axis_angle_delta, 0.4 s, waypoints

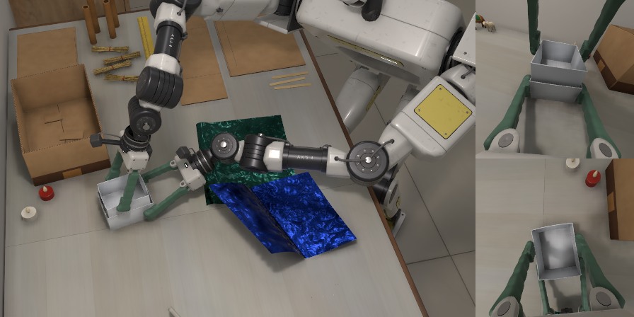R 835 -349 84, 33 -22 -92, -56 -83 -1, 89. L 786 -317 27, 77 -53 -34, -57 -82 0, 99. Camera 1562 523 1422, -55 -38 -75, -55 84 -3

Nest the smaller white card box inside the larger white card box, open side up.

right position: 0.0 0.0 -1.2; rotation: -0.92 0.17 -0.36 0.2; gripper: 12.4
left position: 0.0 0.0 0.0; rotation: -0.15 -0.37 -0.92 0.7; gripper: 9.1
